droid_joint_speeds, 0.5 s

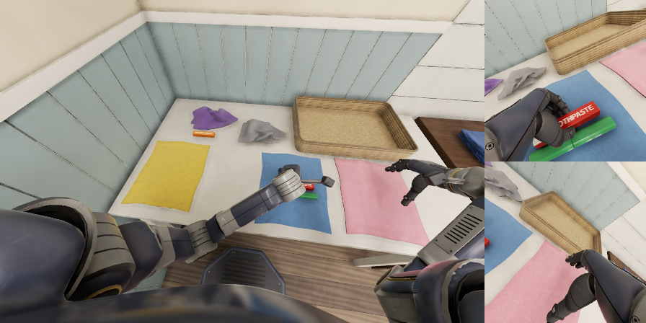R joints 74 36 -30 107 43 -103 -20, 402 -445 152, 0 0 -100, 100 -1 0, 96, tips 15 -12 123, 21 106 124, 4 106 125, -13 107 122, -28 104 102. L joints -39 24 -17 89 -16 -79 62, 423 -159 39, 1 -30 -95, -100 -1 0, 23, tips 16 -27 124, 21 -65 125, 4 -64 125, -12 -63 121, -28 -62 109. Torso joints 562. Base. Head 8 55. Camera 104 8 612, 57 8 -82, 14 -99 0

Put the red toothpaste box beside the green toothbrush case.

[0.00, 0.00, 0.00, 0.00, 0.00, 0.00, 0.00, 0.00, 0.000, 0.000, 0.000, 0.000, 0.000, 0.000, 0.000, 0.000, 0.000, 0.000, 0.000, 0.000, 0.000, 0.000, 0.000, 0.00, -0.03, 0.00, -0.01, -0.01, 0.05, 0.02, 0.91, 0.000, 0.000, 0.000, 0.000, 0.000, 0.000, 0.000, 0.000, 0.000, 0.000, 0.000, 0.000, 0.000, 0.000, 0.000, 0.000, 0.000, 0.000, 0.000, 0.00, 0.00]
